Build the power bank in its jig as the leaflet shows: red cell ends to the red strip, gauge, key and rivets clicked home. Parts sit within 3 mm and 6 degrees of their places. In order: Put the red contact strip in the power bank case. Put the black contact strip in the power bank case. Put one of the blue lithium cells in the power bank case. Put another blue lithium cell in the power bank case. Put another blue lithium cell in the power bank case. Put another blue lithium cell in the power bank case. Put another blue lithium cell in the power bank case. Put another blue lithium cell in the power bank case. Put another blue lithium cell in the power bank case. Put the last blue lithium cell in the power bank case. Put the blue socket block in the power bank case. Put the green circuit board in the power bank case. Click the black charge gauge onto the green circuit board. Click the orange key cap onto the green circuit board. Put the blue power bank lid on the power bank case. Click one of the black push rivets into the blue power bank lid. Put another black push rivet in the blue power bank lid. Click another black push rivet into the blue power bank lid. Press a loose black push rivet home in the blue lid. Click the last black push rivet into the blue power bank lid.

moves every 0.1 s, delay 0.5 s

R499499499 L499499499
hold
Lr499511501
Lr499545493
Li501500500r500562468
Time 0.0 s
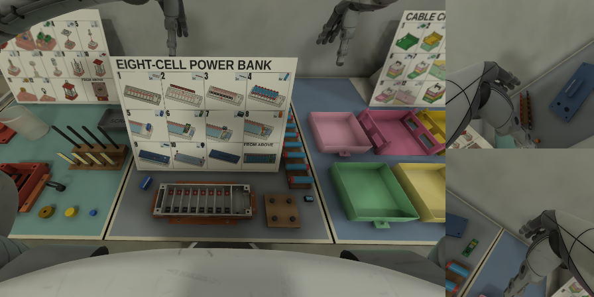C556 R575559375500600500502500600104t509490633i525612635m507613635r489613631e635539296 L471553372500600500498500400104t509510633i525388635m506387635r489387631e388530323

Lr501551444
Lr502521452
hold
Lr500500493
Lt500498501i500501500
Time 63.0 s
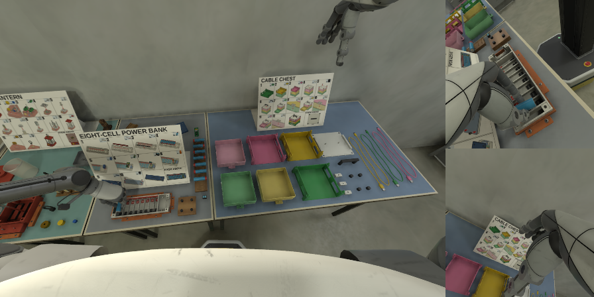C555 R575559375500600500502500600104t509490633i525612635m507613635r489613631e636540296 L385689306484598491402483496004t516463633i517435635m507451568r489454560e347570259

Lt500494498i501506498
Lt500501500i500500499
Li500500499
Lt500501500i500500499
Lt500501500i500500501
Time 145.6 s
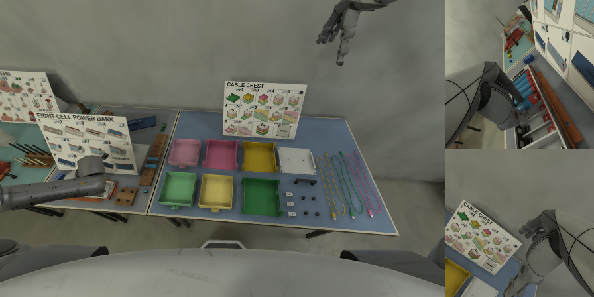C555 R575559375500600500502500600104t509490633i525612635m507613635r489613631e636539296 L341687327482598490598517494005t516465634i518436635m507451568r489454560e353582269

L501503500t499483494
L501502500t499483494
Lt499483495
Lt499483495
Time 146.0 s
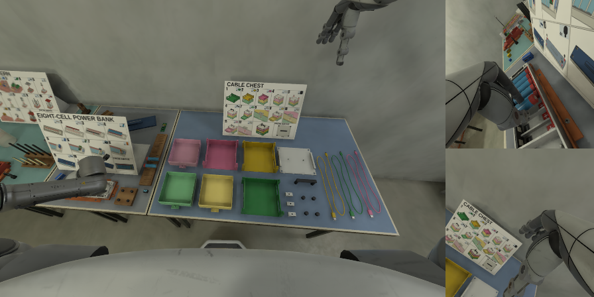C555 R575559375500600500502500600104t509490633i525612635m507613635r489613631e636539296 L341688327482597485598517493005t516465634i518436635m507451568r489454560e354582270

Lt500483495
Lt500484495i502514495
Lt500493498i501506498
Lt500500499i500499500
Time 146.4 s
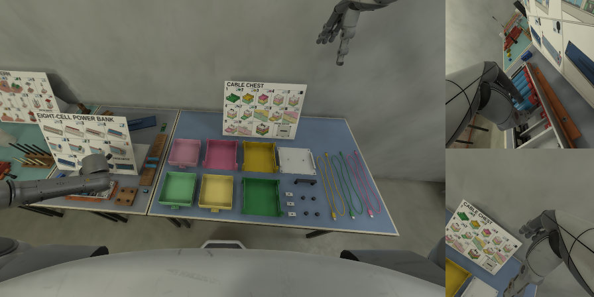C555 R575559375500600500502500600104t509490633i525612635m507613635r489613631e636539296 L341689327481596480598517493005t516465634i518437635m507451568r489454560e355584273

Lt500501500
Li500499500
Lt500499500i500498500
Lt500500499i500497500
Lt499502499i499494500
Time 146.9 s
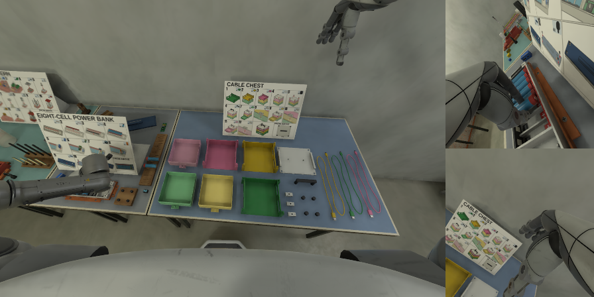C555 R575559375500600500502500600104t509490633i525612635m507613635r489613631e636539296 L341689327481596481598518493006t516466634i518437635m507451568r489454560e355584273

Lt500502500i499494501
Li499493501
hold
L500495499i499494501
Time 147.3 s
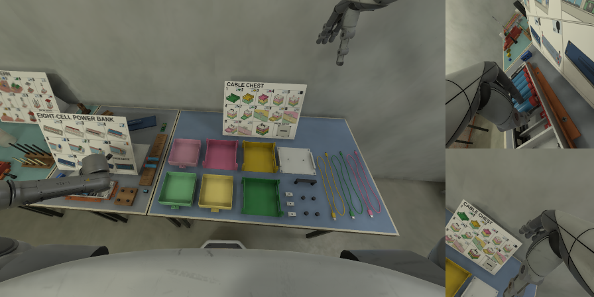C555 R575559375500600500502500600104t509490633i525612635m507613635r489613631e636539296 L341689327481596481598517493008t515468634i518436635m507451568r489454560e355584273

L500489499i499494502
L500483499i500499501m500501504r500501503
L501479499i500501500m500502507r500502506
L501479499m500503506r500503507
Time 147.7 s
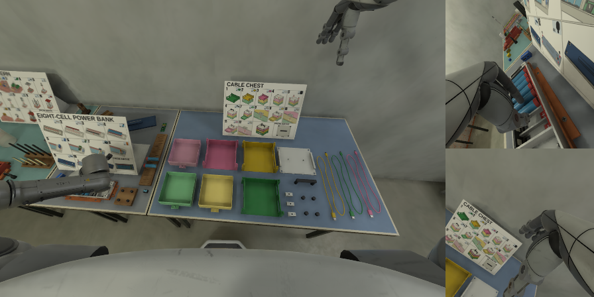C555 R575559375500600500502500600104t509490633i525612635m507613635r489613631e635539296 L341689327481596481598517493011t515470634i517433634m507451568r489454560e355584273

L501482500m500500506r500501506
L500488499m500499505r500500504
Lr500500503
Lm499500502
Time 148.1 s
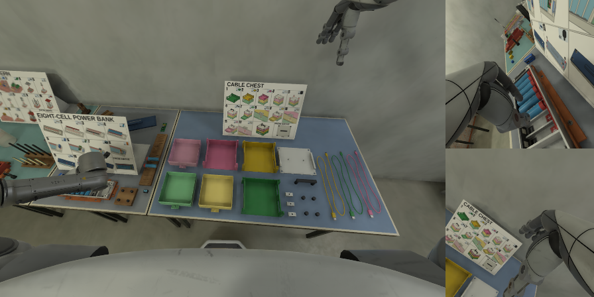C555 R575559375500600500502500600104t509490633i525612635m507613635r489613631e636539296 L341684327481596481598518493014t515470634i517428636m507452570r489455562e354581272

Lm499500502
hold
L501499500e501508495
Le502521485
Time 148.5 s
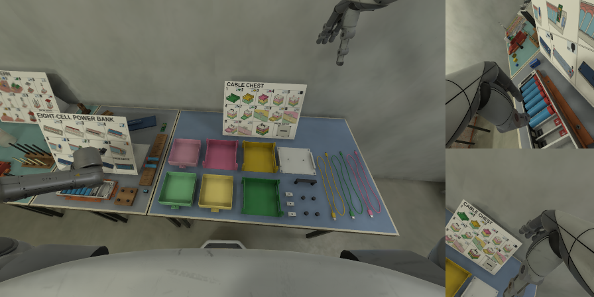C555 R575559375500600500502500600104t509490633i525612635m507613635r489613631e636539296 L341678327481596481598518493013t515470634i517428636m507453578r489456570e352576271

Le504530477
Le508536475
Le511539475
Le515540477
Le519542478
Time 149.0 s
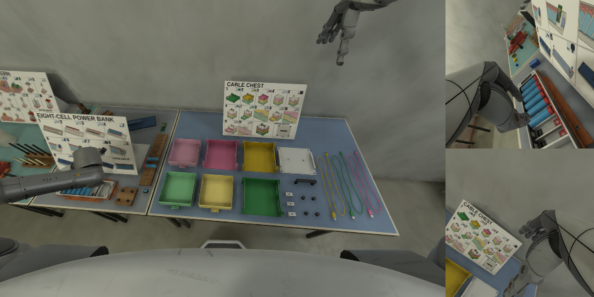C555 R575559375500600500502500600104t509490633i525612635m507613635r489613631e636539296 L341678327482596481598517492013t515470634i517428636m506453580r489457571e352577270

Le523543480
Le527543483
Le532542487
Le536541490
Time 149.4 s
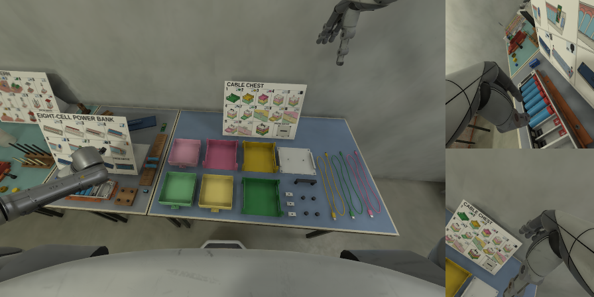C555 R575559375500600500502500600104t509490633i525612635m507613635r489613631e636539296 L341678327482596480598517493013t515470634i517428636m506453580r489457571e354591259

Le538540494
Le541538498
Le544534502
Le546531507
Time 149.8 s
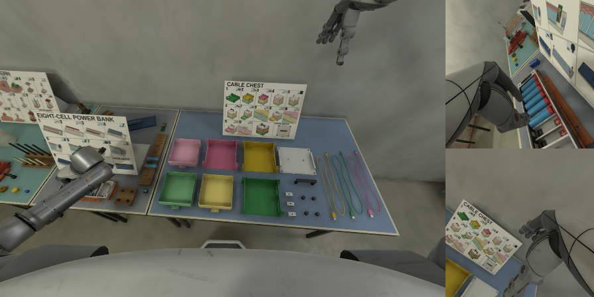C555 R575559375500600500502500600104t509490633i525612635m507613635r489613631e636540296 L341678327482596480598516493013t515470634i517428636m506453580r489457571e363609250

Le547527511
Le548524514
Le548520518
L501500500e538514516
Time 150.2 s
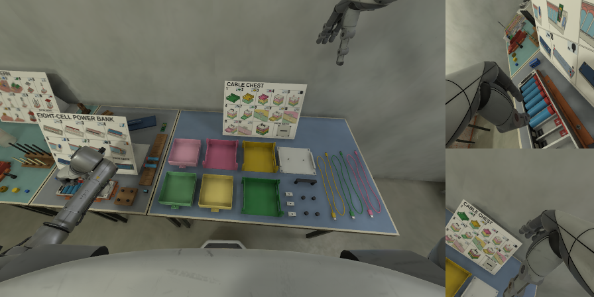C555 R575559375500600500502500600104t509490633i525612635m507613635r489613631e635539296 L341678327483597481598516493013t515470634i517428636m506453580r489457571e378625246

Le519506510
L501499500
hold
hold
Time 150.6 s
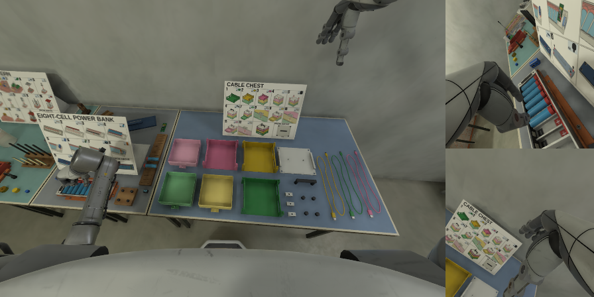C555 R575559375500600500502500600104t509490633i525612635m507613635r489613631e635539296 L341678327483597481598516493013t515470634i517428636m506453580r489457571e398637249

L500491500
L501482500
L506472502500503499500
L513467505500508499500
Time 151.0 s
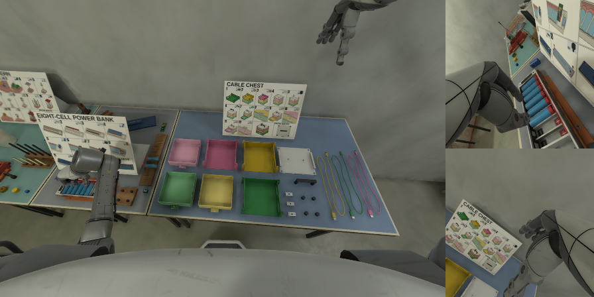C555 R575559375500600500502500600104t509490633i525612635m507613635r489613631e635539296 L341678327482596481598517493013t515470634i517428636m506453580r489457571e408641253

L527466510499518498500
L542470516499528497500e500501487
L551478520499533496500e499501485
L555486521498536496500e498501486
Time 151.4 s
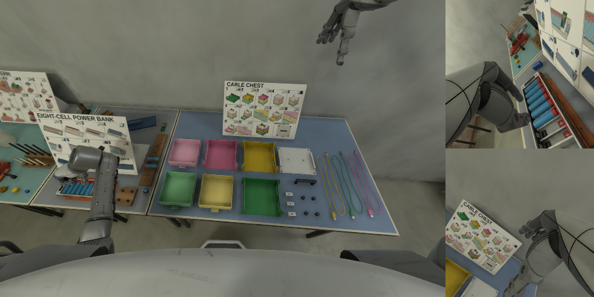C555 R575559375500600500502500600104t509490633i525612635m507613635r489613631e635539296 L341673327481596481598517492013t515470634i517428636m506453580r489457571e408641253

L556493523497538496500e496500489
L557497524497538496500e494498493
L556500523497537496500e491497497
L555501522497537496500e488496502
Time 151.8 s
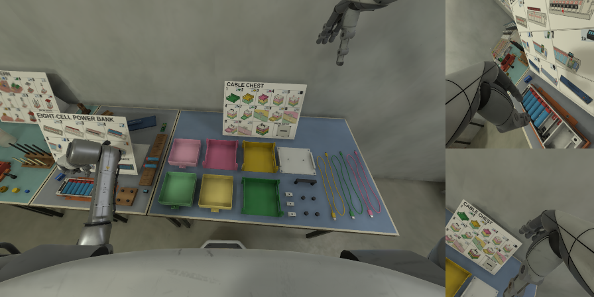C555 R575559375500600500502500600104t509490633i525612635m507613635r489613631e635539296 L352661332479597485593515467013t515470634i517428636m506453580r489457571e408641249

L555502523497537497500e486494507
L553504522497535497500
L545510518497530498500
L534517514498524498500
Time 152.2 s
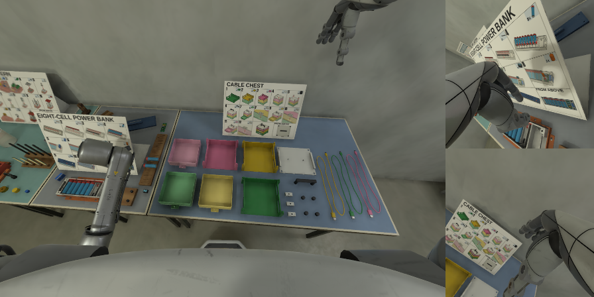C555 R575559375500600500502500600104t509490633i525612635m507613635r489613631e635539296 L377657342477597493563509423013t515470634i517428636m506453580r489457571e406641244

L518526507499513498500
L505532502
L500536499
L499536498
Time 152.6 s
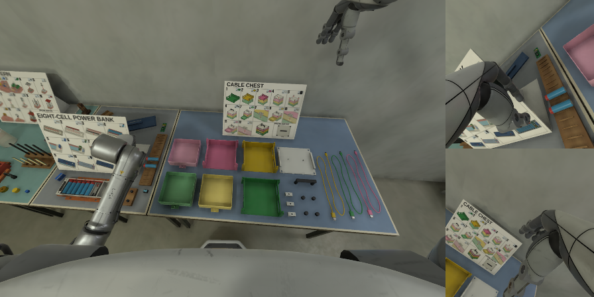C555 R575559375500600500502500600104t509490633i525612635m507613635r489613631e635539296 L403658353478598500509502400013t515470634i517428636m506453580r489457571e401639247

L497530499
L496522500
L497512499
hold
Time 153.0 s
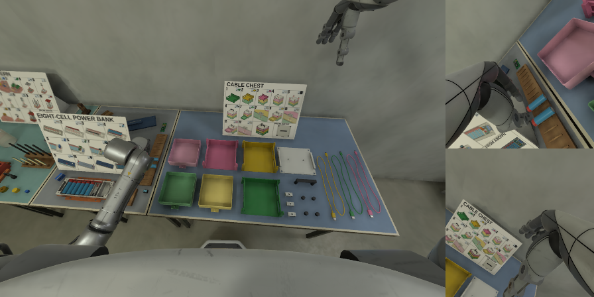C555 R575559375500600500502500600104t509490633i525612635m507613635r489613631e635539296 L410670356479598501492500400013t515470634i517428636m506453580r489457571e400638247

L499500499
L499499499500501500500
hold
hold
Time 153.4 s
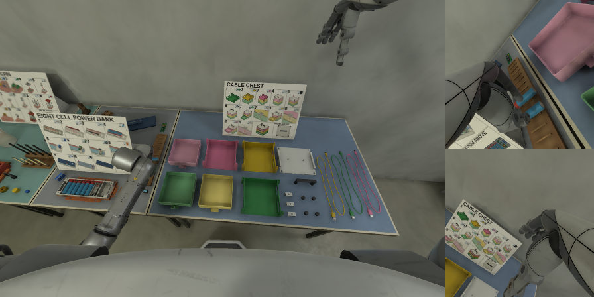C555 R575559375500600500502500600104t509490633i525612635m507613635r489613631e635539296 L409682356479598501492500400013t515470634i517428636m506453580r489457571e403640245

L500500499
hold
hold
L499500499
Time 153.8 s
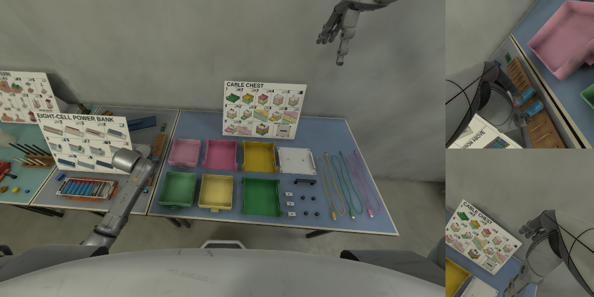C555 R575559375500600500502500600104t509490633i525612635m507613635r489613631e635539296 L409682356479598502492500400013t515470634i517428636m506453580r489457571e402640245

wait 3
L495504500
L491509500500501500500
L493513500
L496514500
L499512499
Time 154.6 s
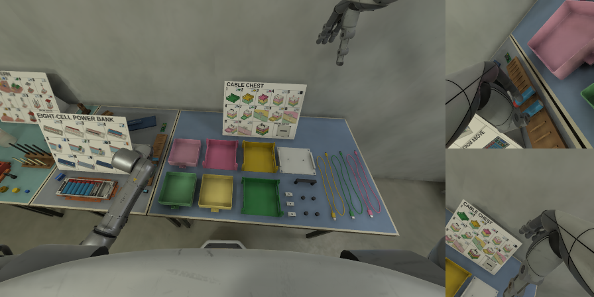C555 R575559375500600500502500600104t509490633i525612635m507613635r489613631e635539296 L409682356479598502492500400013t515470634i517428636m506453580r489457571e402640245

L500509499
hold
hold
L500500499
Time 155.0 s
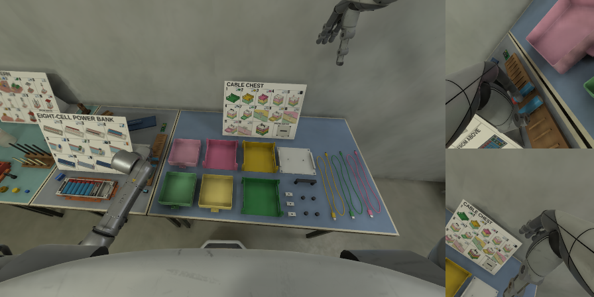C555 R575559375500600500502500600104t509490633i525612635m507613635r489613631e635539296 L406686357479598501491500400013t515470634i517428636m506453580r489457571e401639244

hold
Li500502500
Lt501496500i500505500
hold
Li500506500
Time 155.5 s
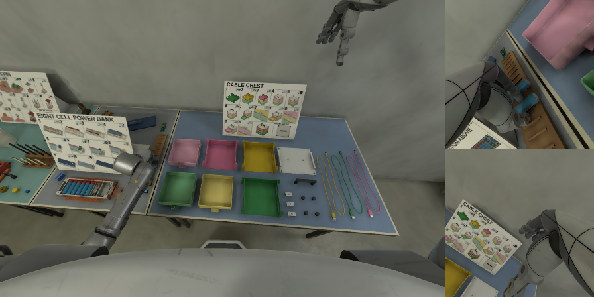C555 R575559375500600500502500600104t509490633i525612635m507613635r489613631e635539296 L406690357479598502491500400013t515470634i517429636m506453580r489457571e402640244

Lt501497501i501506500
Lt500502500i501507499
Li501508499
Lt501493498i501508498m500500499
Lt502484496i502511496m500500497r500500497
Lt503478494i503515494m500500496
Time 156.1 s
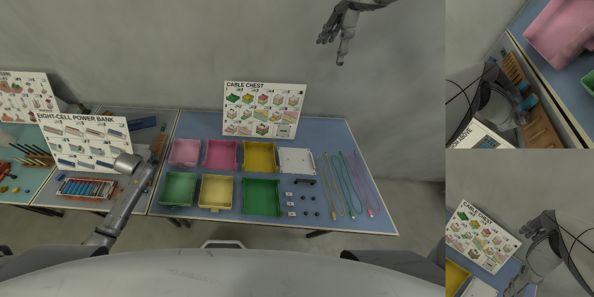C555 R575559375500600500502500600104t509490633i525612635m507613635r489613631e635539296 L406690357479598502491500400008t516467634i516432636m506453580r489457571e402640244

Lt502480494i503516494r500500497
Lt502481494m500500497r500500497
Lt502482494m500500497r500500497
Lt502482495m500500497r500499497
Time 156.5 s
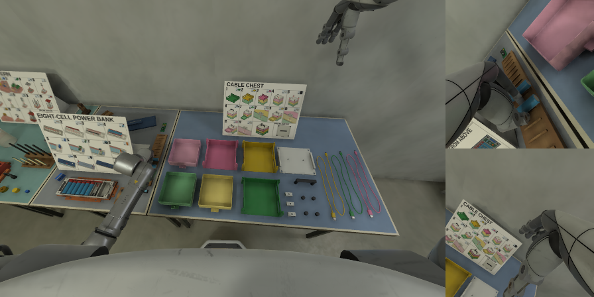C555 R575559375500600500502500600104t509490633i525612635m507613635r489613631e635539296 L406690357479598502491500400007t515469634i517437636m506453580r489457571e403640244

Lt502482495m500500497r500499497
L500499499t502482495m500500497r500499497
L500494499t502482494m500500497r500499497
L500486500
